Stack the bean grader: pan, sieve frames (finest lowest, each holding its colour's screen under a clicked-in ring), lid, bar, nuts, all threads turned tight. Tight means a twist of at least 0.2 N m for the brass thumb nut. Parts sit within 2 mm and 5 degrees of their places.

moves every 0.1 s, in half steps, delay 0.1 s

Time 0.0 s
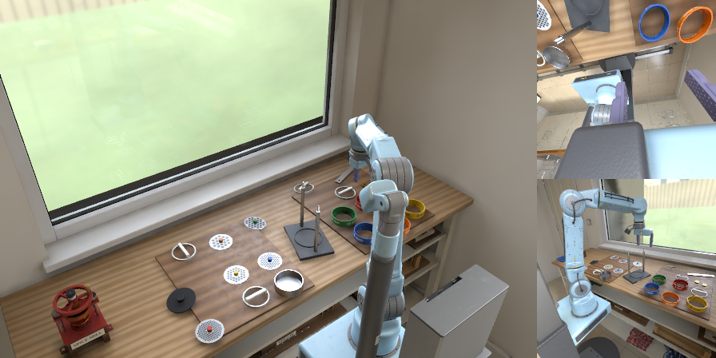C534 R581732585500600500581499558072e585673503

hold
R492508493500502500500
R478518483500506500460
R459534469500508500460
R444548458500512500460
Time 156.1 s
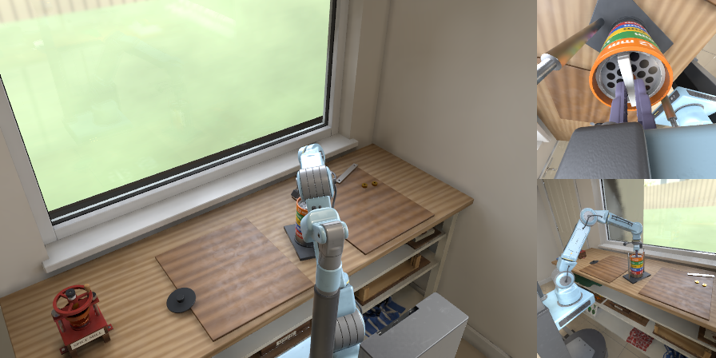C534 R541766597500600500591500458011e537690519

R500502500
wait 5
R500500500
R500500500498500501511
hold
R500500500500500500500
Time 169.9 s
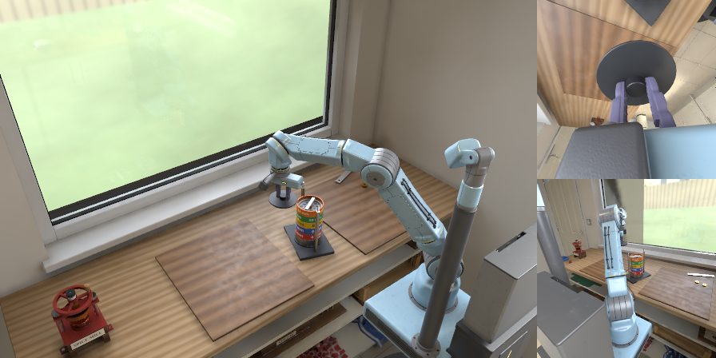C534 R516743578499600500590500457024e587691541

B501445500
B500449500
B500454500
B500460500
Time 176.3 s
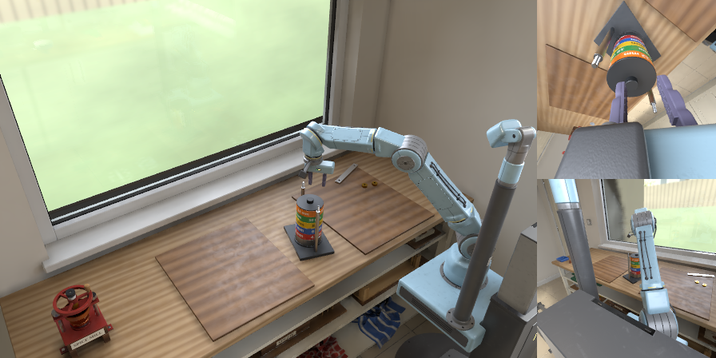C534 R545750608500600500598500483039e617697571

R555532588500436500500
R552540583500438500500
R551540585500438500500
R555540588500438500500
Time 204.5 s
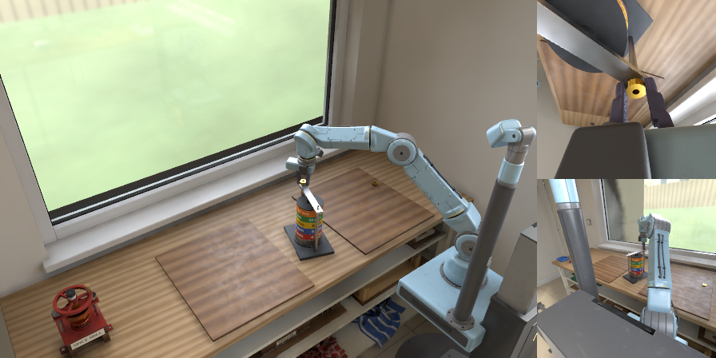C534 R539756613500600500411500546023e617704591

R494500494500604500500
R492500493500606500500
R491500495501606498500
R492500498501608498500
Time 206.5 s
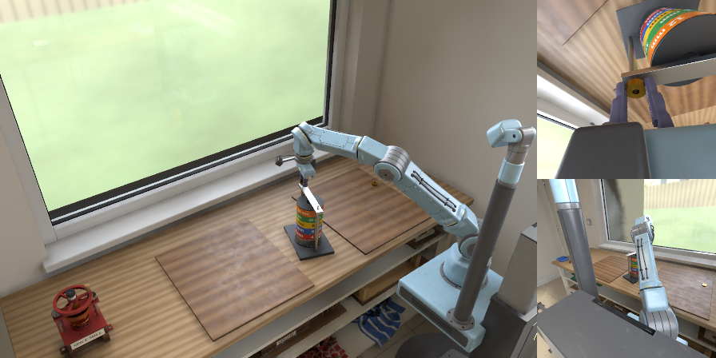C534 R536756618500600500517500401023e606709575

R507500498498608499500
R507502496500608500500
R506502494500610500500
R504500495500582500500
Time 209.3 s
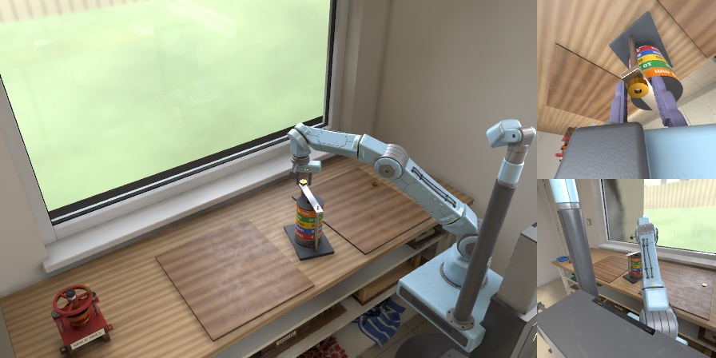C534 R533756615500600500600500498032e607710581

R506498487500390500500
R508502488500388500500
R511500491499390502500
R512500493499390502500
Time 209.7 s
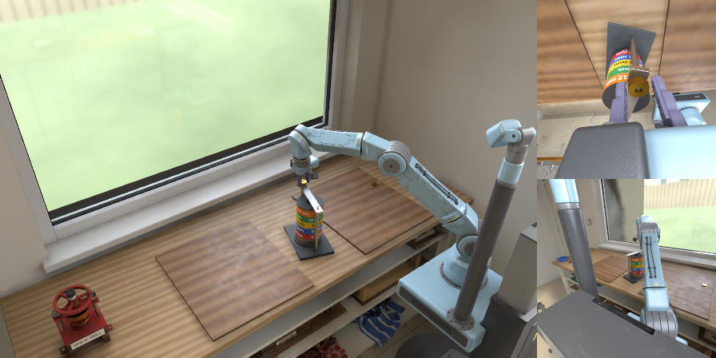C534 R534756612500600500569500573032e610708583

R514500496500392500500
R513500498500390500500
R514498502500390500500
R513500504500394500500
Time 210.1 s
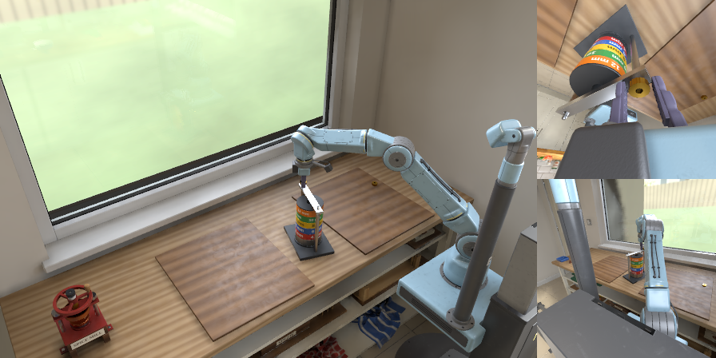C534 R536756611500600500492500600032e614704585

R511500505499396502500
R510500509499396502500
R507500511500404500500
R501500509500416500500
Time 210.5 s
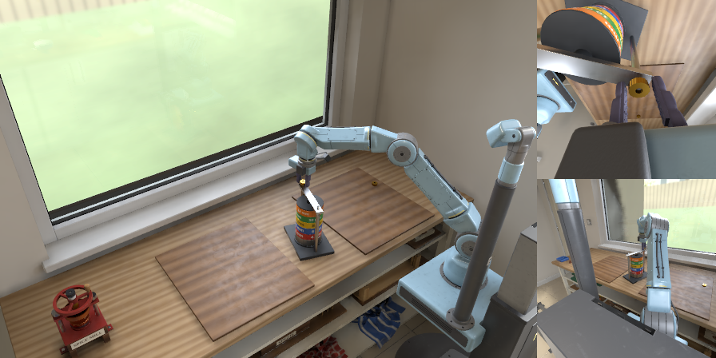C534 R539756613500600500423500564032e618703589

R498500508500440500468
R498500506500470500500
hold
hold
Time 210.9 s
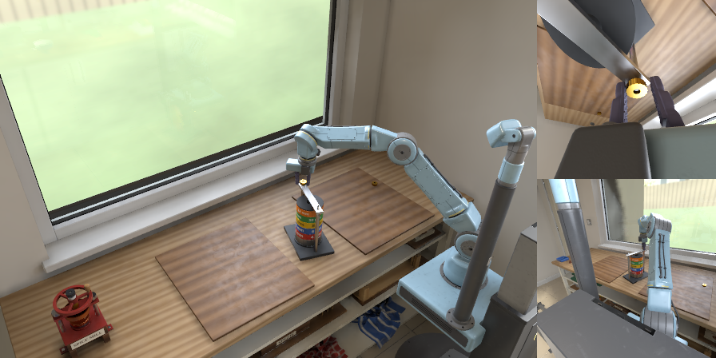C534 R539756614500600500403500523026e618704592

hold
hold
R501500498500516500500
R499500496500556500500
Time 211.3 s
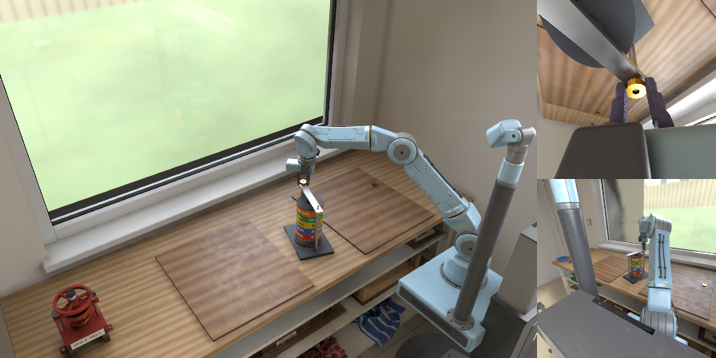C534 R539756614500600500403500523023e618704592

R498500493500590500500
R496500493500602500500
R494500492500602500500
R494500494500604500500
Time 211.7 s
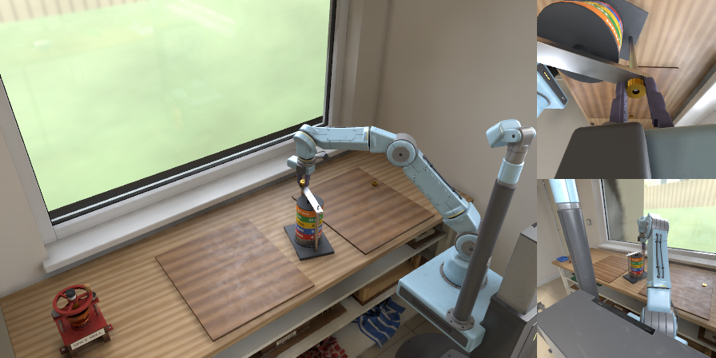C534 R538756613500600500430500571023e616704589

R493500496500606500500
R492500498500608500500
R492500500501608498500
R491500501501610498500
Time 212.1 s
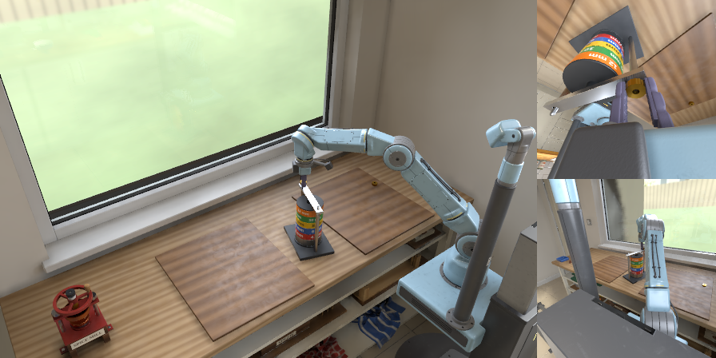C534 R536756612500600500501500600023e613705585

R493500502500610500500
R494500505500608500500
R494500506501612498500
R496500507499612498500
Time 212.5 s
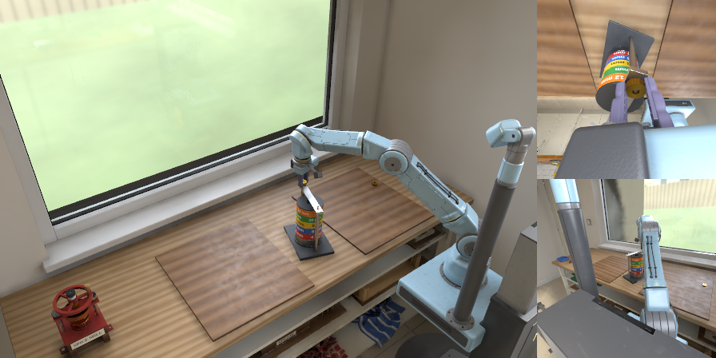C534 R534756613499600500574500568023e610707582

R498500508500612500500
R500500508501612498500
R501500509499608498500
R504500507500606500500
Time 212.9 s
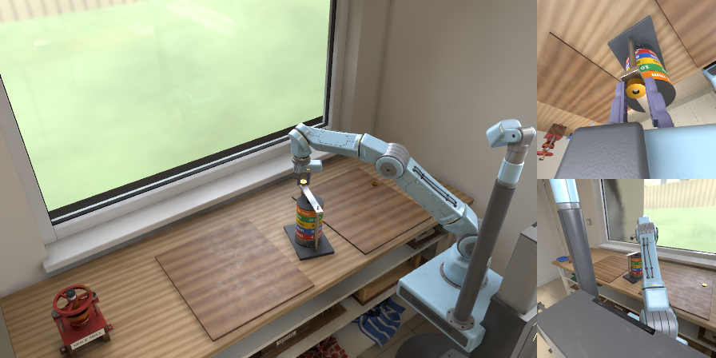C534 R533756616500600500600500490023e607710580

R505500506500604500500
R506500506498606499500
R507500504498606499500
R510500503500606500500
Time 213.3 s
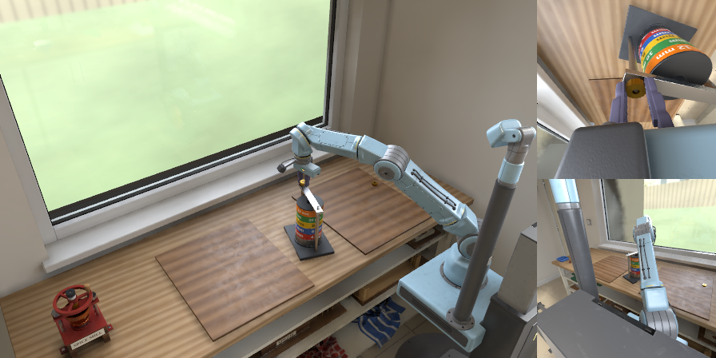C534 R535756617500600500562500422023e606710578

R510500501501606498500
R509502499499608498500
R509502499498608499500
R509502497500608500500
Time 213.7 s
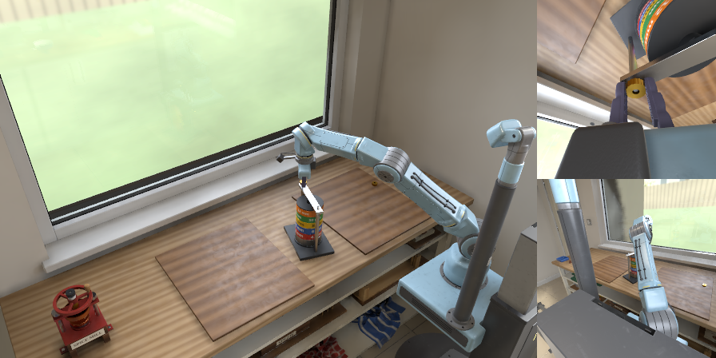C534 R537756618500600500487500401023e605709573

R508502494500608500500
R506502494500602500500e496500480
R503500497500562500500e499500491
hold
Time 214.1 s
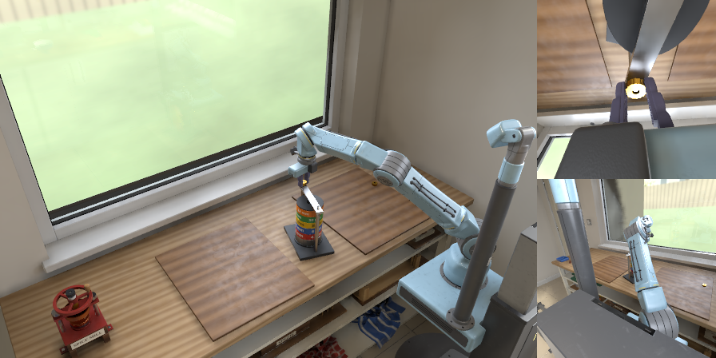C534 R539756617500600500420500440023e604709568

hold
R499500502500500500510
R499500502500500500509
hold
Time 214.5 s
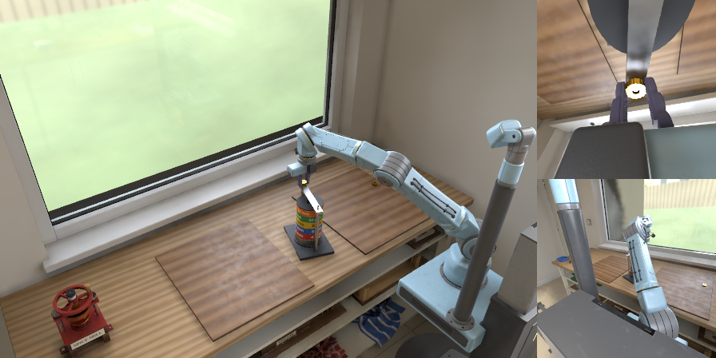C534 R539756616500600500415500448024e605709567

hold
hold
R501500502500482500500
R502500507500454500500
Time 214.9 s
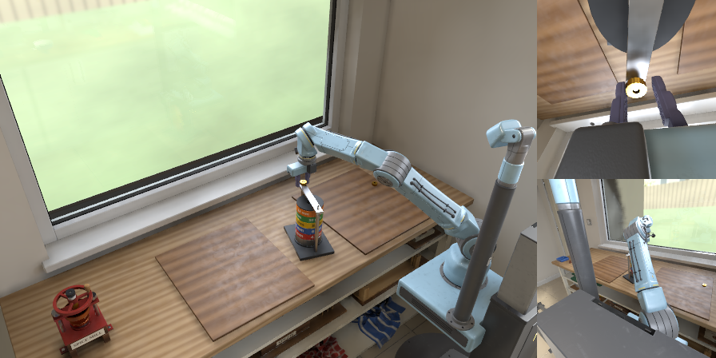C534 R539756617500600500416500446032e604709568

R497500510500426500500
R491500508500406500500
R488500505500396500500
R488500505500392500500
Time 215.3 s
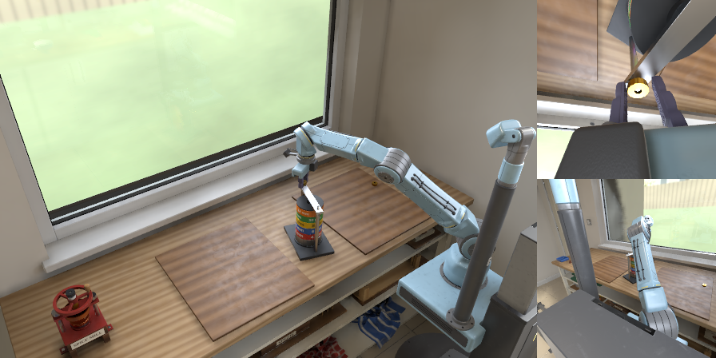C534 R538756618500600500460500408032e606709572

R487500502500388500500
R486500498500390500500
R487500494498390499500
R488500492498388499500
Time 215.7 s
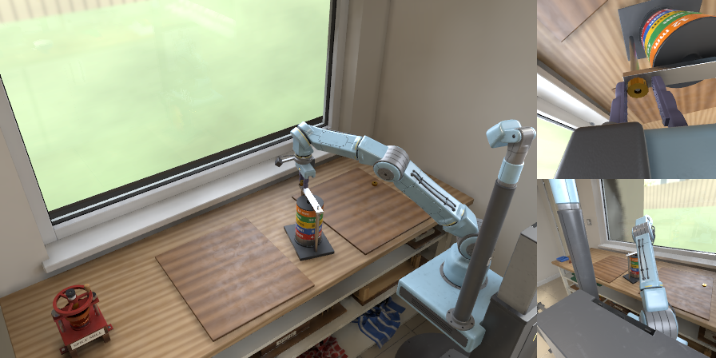C534 R535756618500600500541500409032e606710577

R490500491499392502500
R493500488499390502500
R495500488500390500500
R496500486500390500500
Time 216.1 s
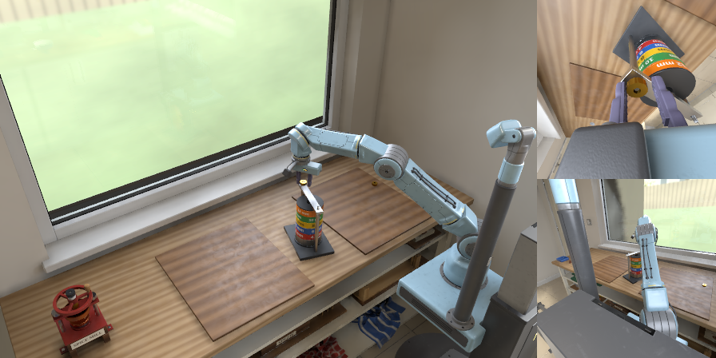C534 R533756616500600500595500469032e607711581

R500500485500390500500
R505500485500388500500
R506500487500390500500
R509500490500390500500
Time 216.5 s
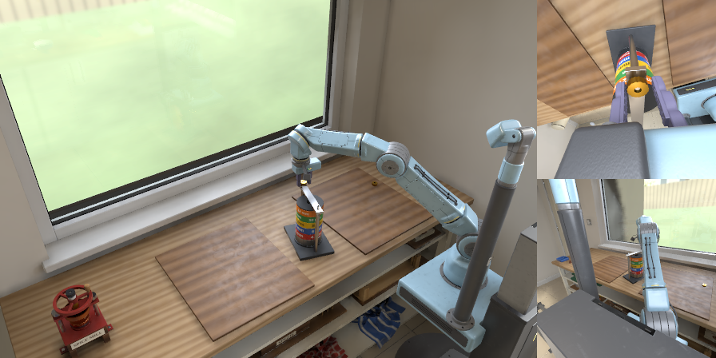C534 R533756613500600500586500550032e608709582

R511500491500392500500
R512500493499390502500
R514500496499388502500
R515500500500390500500
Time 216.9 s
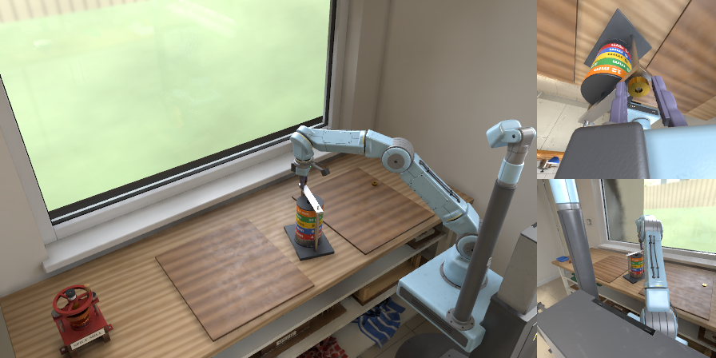C534 R536757611500600500522500598032e612706584

R514500502500390500500
R511500504500392500500
R510500507500394500500
R510500509500396500500
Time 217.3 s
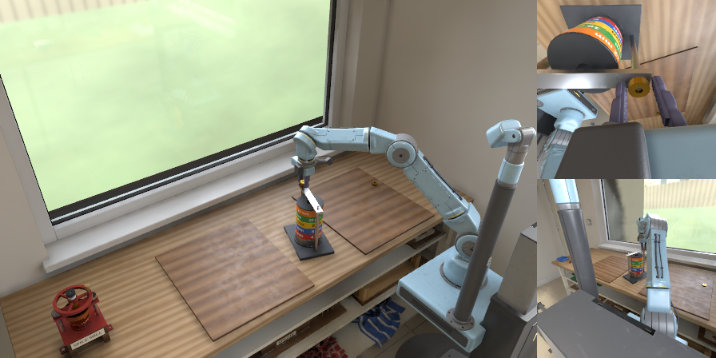C534 R538756612500600500444500583032e616703588

R507500511500402500500
R501498509499420502500
R498500508498444501468
R498500506500474500500
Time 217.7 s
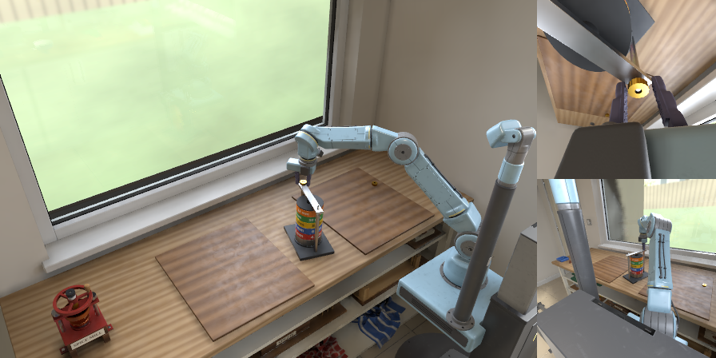C534 R539756614500600500404500530032e618703592

hold
hold
hold
hold
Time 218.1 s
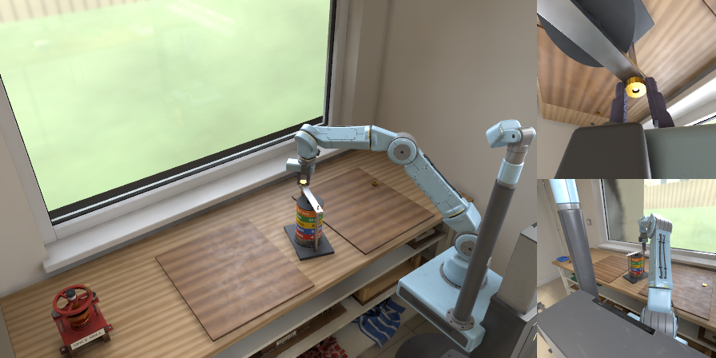C534 R539756615500600501403500523023e618704592

R502500494498520499500
R499500491498560499500
R497500489500590500500
R495500490500600500500
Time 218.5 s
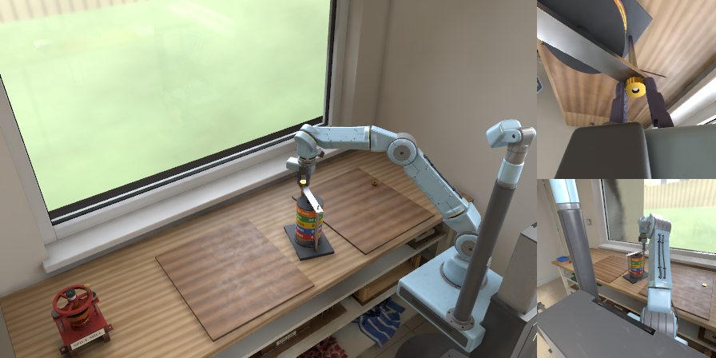C534 R539756614500600500413500550023e618704591

R493500489500604500500
R492500493500608500500
R491500495500606500500
R490500497500606500500
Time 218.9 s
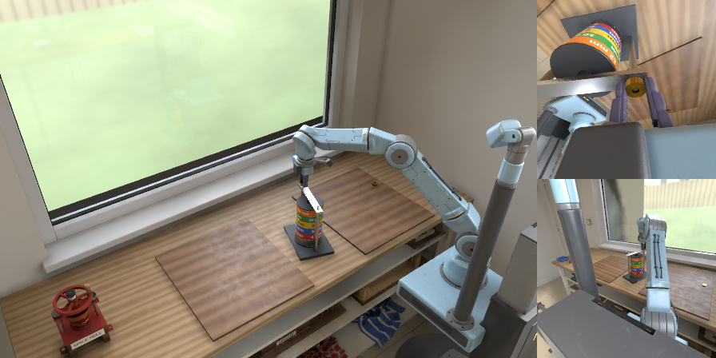C534 R537757612500600500474500597023e615704587

R490500499500606500500
R489500501500608500500
R491500503501606498500
R492500506501606498500
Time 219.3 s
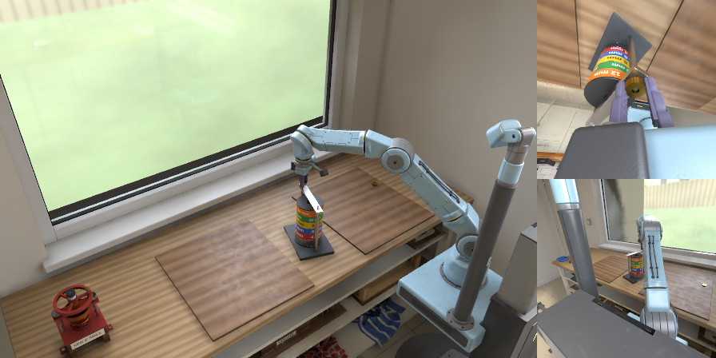C534 R535757613500600500551500586023e612706584

R493500508500612500500
R495500511500612500500
R496500511500612500500
R500500513500610500500
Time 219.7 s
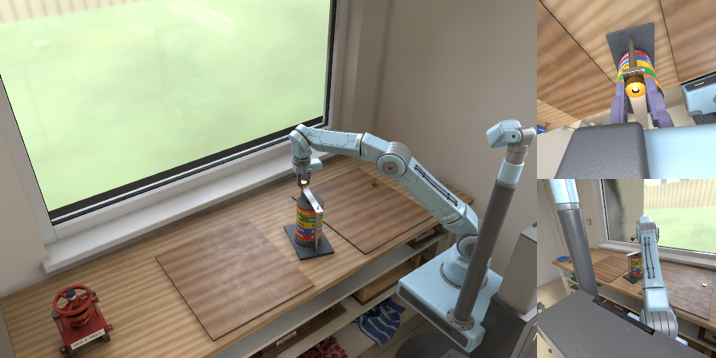C534 R533757614500600500598500520023e609709581

R503500511501610498500
R505500512499606498500
R507500511498606499500
R510500509501606498500
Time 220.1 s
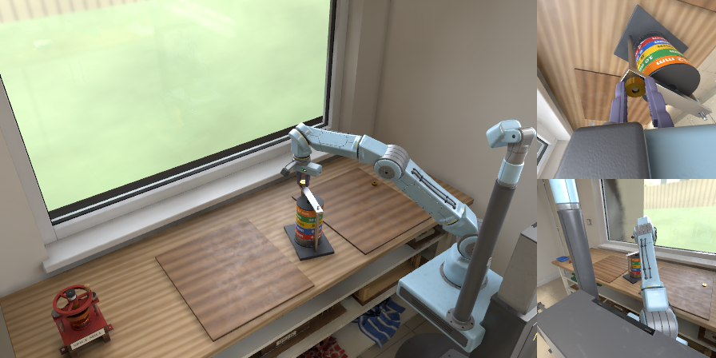C534 R534757617500600500581500442023e607710579

R510500507501606498500
R513502506501604498500
R513502504499606498500
R515502500499606498500
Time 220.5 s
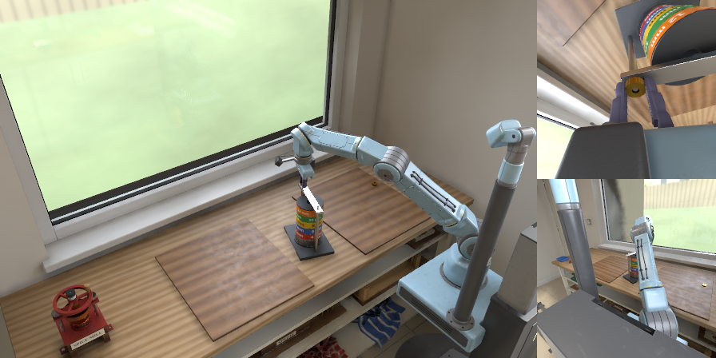C534 R536757618500600500515500401023e606710576

R513502498499606498500
R514502496499608498500
R512502493499608498500
R511502493501596498500
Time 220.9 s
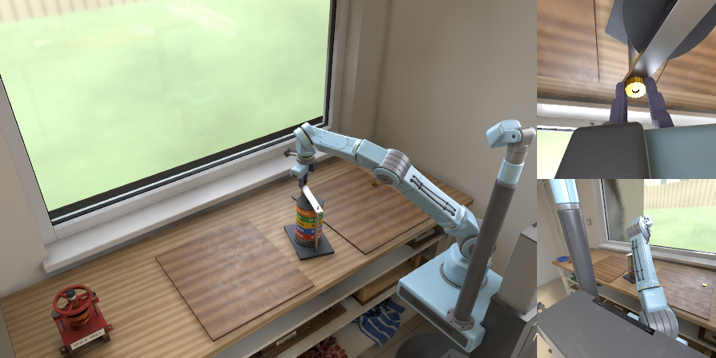C534 R538757617500600500438500421023e605709571

R507502496501556498500
hold
R502500499500502500500
hold
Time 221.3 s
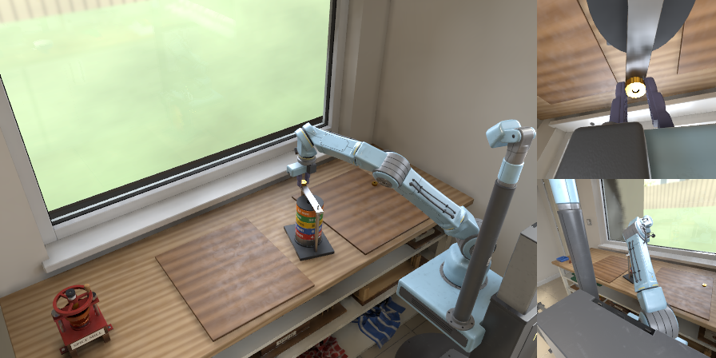C534 R538757617499600500415500448023e604710567

hold
R502500499498498499510
R502500499498498499509
hold
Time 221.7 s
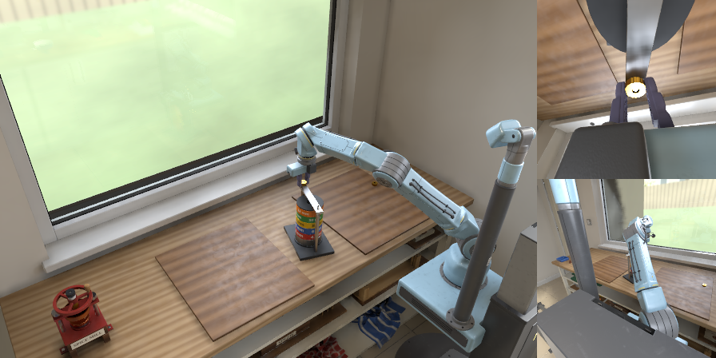C534 R539757617500600500415500448026e604710567

R500502500
R499502502501492498500
R501502504500466500500
R500500508500438500500
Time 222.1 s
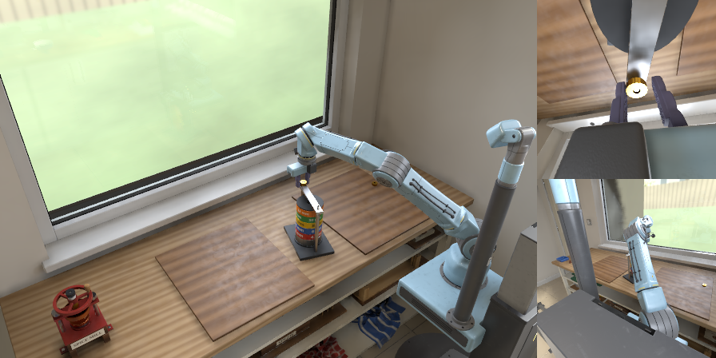C534 R539757617500600500418500443032e604710568

R495500509500412500500
R489500507499398502500
R486500504499390502500
R487498502499388502500
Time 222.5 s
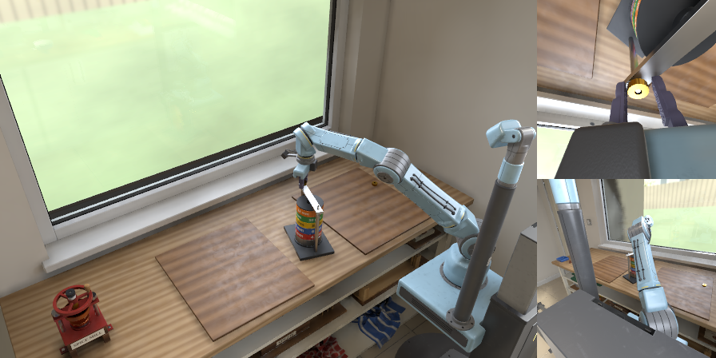C534 R538757618500600500462500408032e605709572

R485500500500394500500
R486500498500394500500
R487500494500392500500
R490500491500392500500
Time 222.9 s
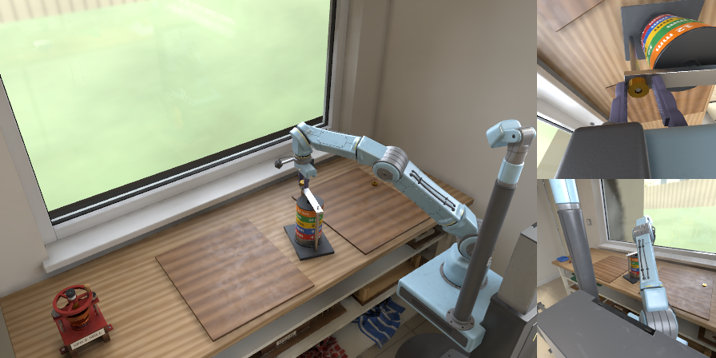C534 R534757618500600500551500414032e606711578

R493500489500392500500
R493500488499392502500
R496500486499390502500
R500500485500390500500
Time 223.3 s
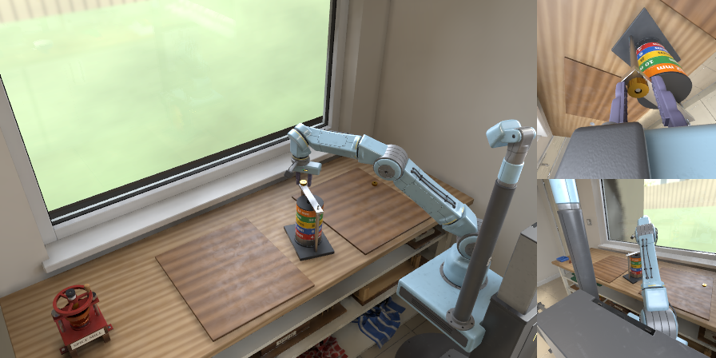C534 R533757616500600500598500479032e606711581

R502500486500388500500
R504500487500390500500
R508500488500392500500
R509500490500392500500
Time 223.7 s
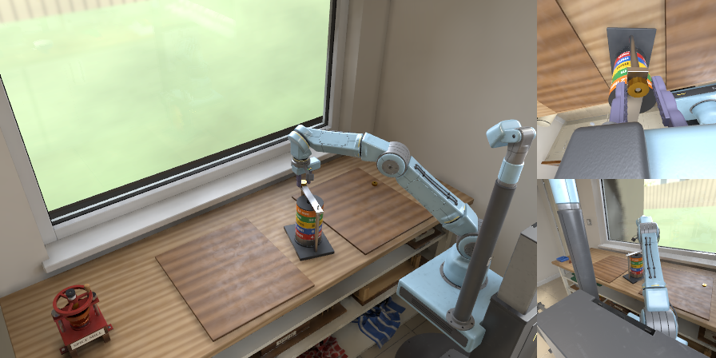C534 R533757613500600500581500559032e609709582

R511500493500388500500
R514500496500392500500
R514500496499394502500
R515498500499394502500
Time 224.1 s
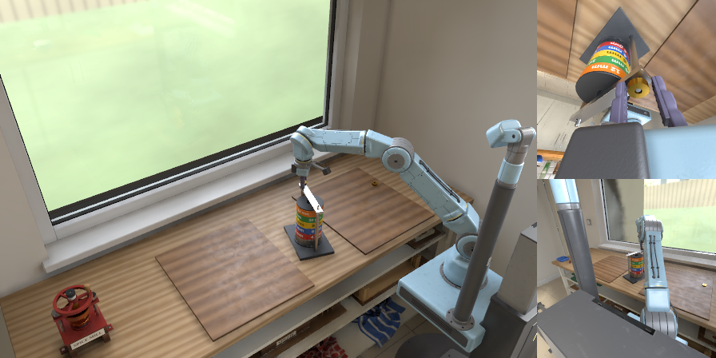C534 R536757612500600500511500599032e612706584

R513500504500396500500
R511502505500396500500
R510500507500396500500
R510498509500394500500
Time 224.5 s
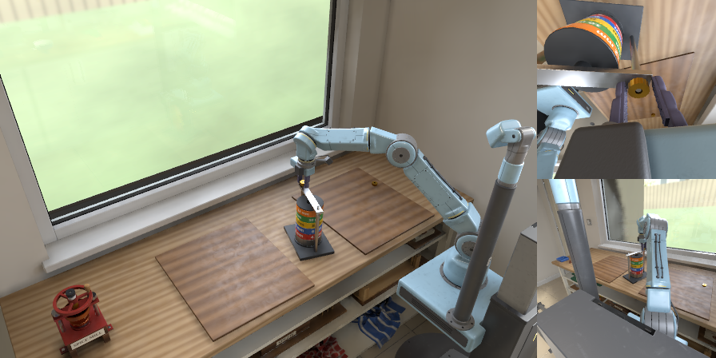C534 R538757612500600500437500578032e616703588

R505500510500408500500
R499500510500426500468
R498500506500454500500
R499500502
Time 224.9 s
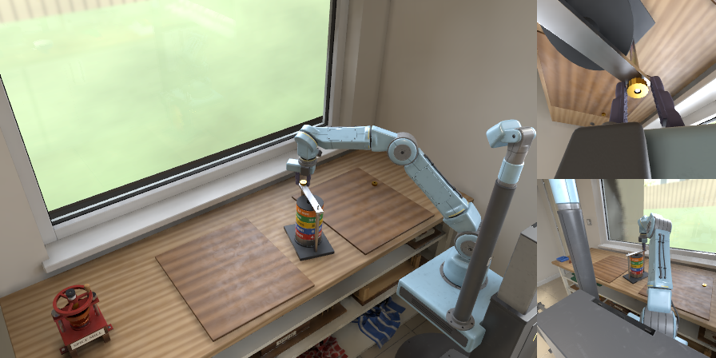C534 R539757614500600501403500526026e618704592

R502500501498498499500
hold
hold
R502500499500504500500
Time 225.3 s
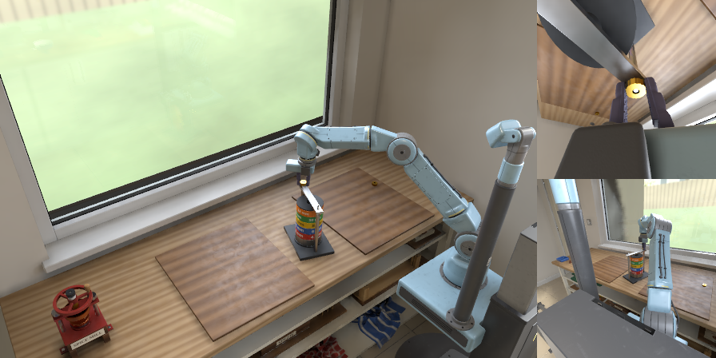C534 R539757614500600500402500522023e618704592

R501500496500536500500
R499500491500578500500
R497500491500598500500
R496500493500604500500
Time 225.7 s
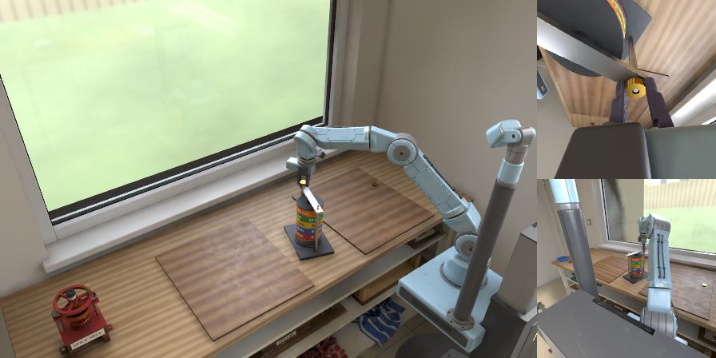C534 R538757613500600500417500556023e617704591

R494500494500606500500
R493502496500610500500
R493502496501610498500
R492502500501612498500
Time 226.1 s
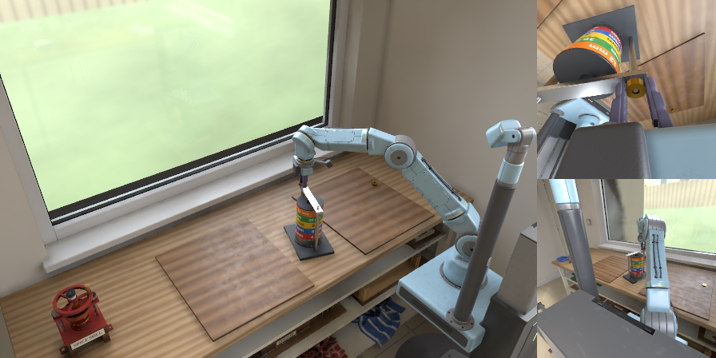C534 R537757612500600500479500598023e615704587

R491502501501612498500
R493502504501612498500
R493502504501610498500
R494502506501614498500
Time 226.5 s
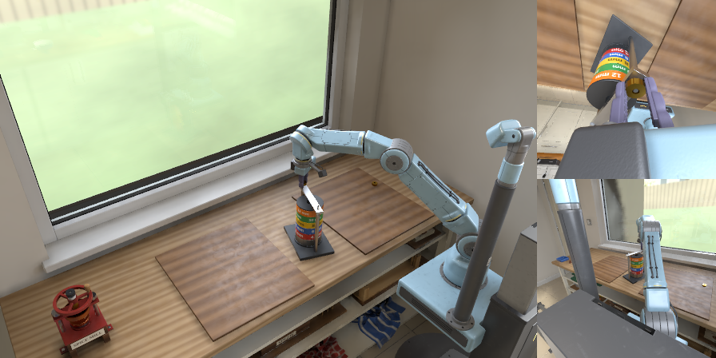C534 R534757613500600500557500582023e611706583

R496502507499614498500
R497502510499614498500
R499502510501610498500
R501502509501608498500
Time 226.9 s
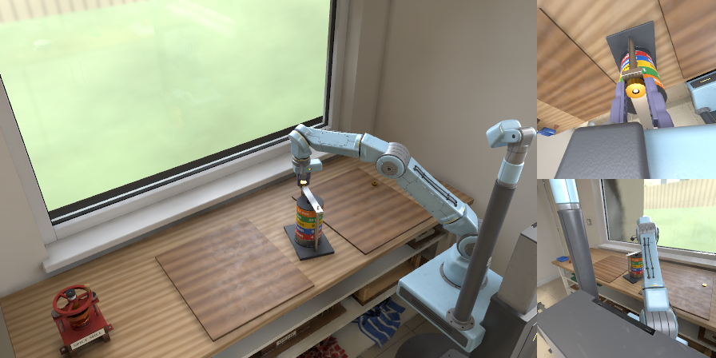C534 R533757615500600500599500513023e608709581

R503502509501608498500
R506502508501608498500
R506502508499606498500
R506502506498598499500
